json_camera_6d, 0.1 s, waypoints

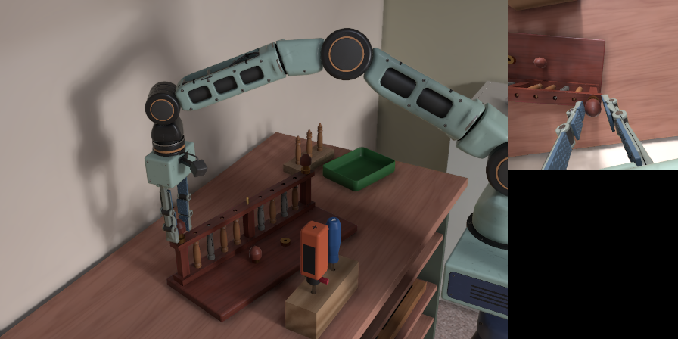R -158 119 1412, 4 88 48, -44 45 -78, 37. Base. Camera 938, -4 -88 -48
{"arm": {"position": [-0.158, 0.119, 1.412], "rotation": [0.898, 0.177, -0.404, -0.439, 0.449, -0.778], "gripper": 0.037}, "base": [0.000, 0.000, 0.000]}

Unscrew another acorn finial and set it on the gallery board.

{"arm": {"position": [-0.159, 0.119, 1.412], "rotation": [0.503, 0.402, -0.765, -0.864, 0.274, -0.423], "gripper": 0.037}, "base": [0.001, 0.001, 0.000]}
